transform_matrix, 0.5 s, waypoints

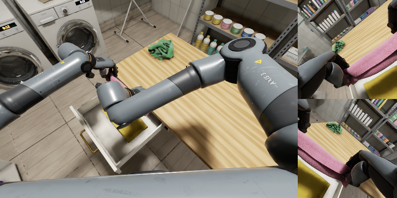R 433 27 949, 0 1 -100, 66 -75 0, 9, tips 18 39 122, 25 63 124, 6 65 125, -14 58 121. L 594 161 947, 0 -1 -100, -66 75 -1, 8, tips 15 -38 122, 25 -62 125, 6 -64 124, -14 -58 121. Base. Head -3 58. Camera 118 -3 1486, 53 -3 -85, -5 -100 0
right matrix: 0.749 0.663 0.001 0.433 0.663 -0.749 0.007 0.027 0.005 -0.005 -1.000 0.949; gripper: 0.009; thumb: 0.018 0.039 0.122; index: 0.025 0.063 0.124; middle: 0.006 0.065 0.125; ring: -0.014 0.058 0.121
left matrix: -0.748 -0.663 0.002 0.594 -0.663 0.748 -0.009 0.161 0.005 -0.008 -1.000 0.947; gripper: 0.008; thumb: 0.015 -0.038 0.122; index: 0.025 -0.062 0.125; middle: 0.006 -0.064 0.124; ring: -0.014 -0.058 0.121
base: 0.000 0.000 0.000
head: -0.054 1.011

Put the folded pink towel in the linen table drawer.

right matrix: 0.748 0.664 0.003 0.433 0.664 -0.748 0.008 0.026 0.007 -0.004 -1.000 0.949; gripper: 0.000; thumb: 0.021 0.061 0.111; index: 0.024 0.047 0.118; middle: 0.006 0.056 0.121
left matrix: -0.748 -0.664 0.001 0.595 -0.664 0.748 -0.008 0.159 0.005 -0.007 -1.000 0.947; gripper: 0.000; thumb: 0.021 -0.062 0.111; index: 0.024 -0.044 0.118; middle: 0.006 -0.054 0.121; ring: -0.014 -0.056 0.121
base: 0.000 0.000 -0.002
head: -0.053 1.009
